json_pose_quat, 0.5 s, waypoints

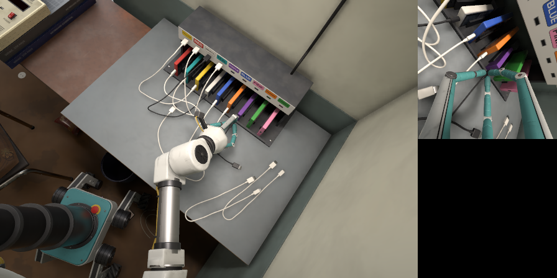R 529 -496 41, 71 -27 -65, 0 -93 37, 7, tips 0 -11 199, 8 5 198, -8 5 199. Base. Camera 180 -464 841, 32 3 -95, 33 -94 8
{"arm": {"position": [0.529, -0.496, 0.041], "rotation": [0.177, 0.905, 0.072, 0.380], "gripper": 0.007, "thumb": [0.000, -0.011, 0.199], "index": [0.008, 0.005, 0.198], "middle": [-0.008, 0.005, 0.199]}, "base": [0.000, 0.000, 0.000]}

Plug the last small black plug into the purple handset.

{"arm": {"position": [0.536, -0.498, 0.039], "rotation": [0.177, 0.906, 0.075, 0.377], "gripper": 0.004, "thumb": [0.000, -0.010, 0.198], "index": [0.008, 0.004, 0.198], "middle": [-0.006, 0.003, 0.198]}}
